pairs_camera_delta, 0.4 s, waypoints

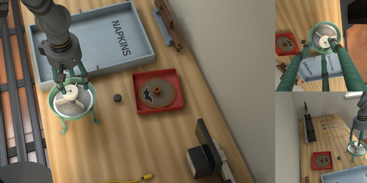R -207 -26 1227, 4 54 84, -73 59 -35, 67. Camera 1187, -4 -54 -84

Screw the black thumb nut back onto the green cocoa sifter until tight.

position x=+82 y=-20 z=+17 rotation rx=+0.0 ry=-0.4 rz=+0.2 grip=-19
